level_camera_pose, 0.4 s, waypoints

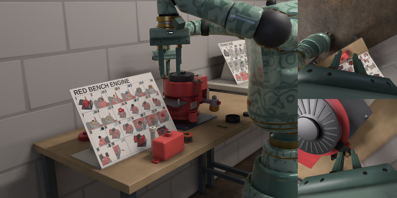R 65 281 1643, 1 100 -1, -98 1 -20, 22. L 54 152 958, -1 100 1, -100 -1 -3, 34. Base. Camera 1263, -1 24 97, 100 5 0
R516570661501600499402501480022 L514538490499600501400499497034 B500500500

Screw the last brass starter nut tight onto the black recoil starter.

R517570661501600500452500412022 L514538490500600500400500498034 B500500501
